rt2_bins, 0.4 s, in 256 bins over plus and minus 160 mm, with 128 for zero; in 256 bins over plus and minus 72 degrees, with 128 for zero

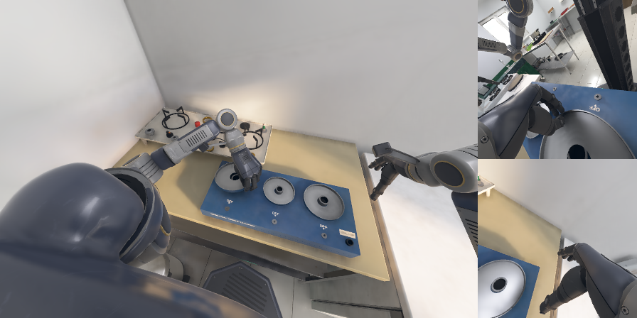R 514 -198 209, 0 0 -100, 100 0 0, 96, tips 15 -12 123, 21 106 124, 4 106 125, -13 107 122, -28 104 102. L 371 151 111, -8 -14 -99, 46 87 -16, 5, tips 15 -36 124, 23 -56 126, 6 -57 125, -10 -40 66, -22 -39 59. Base. Head 28 50. Camera 102 36 611, 56 30 -77, 47 -88 0

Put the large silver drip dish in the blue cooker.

0 128 128 128 128 128 128 0 128 128 128 128 128 128 128 128 128 128 128 128 128 128 128 126 125 129 126 128 128 255 128 127 128 128 128 128 128 132 128 128 128 128 128 128 128 128 128 128 128 128
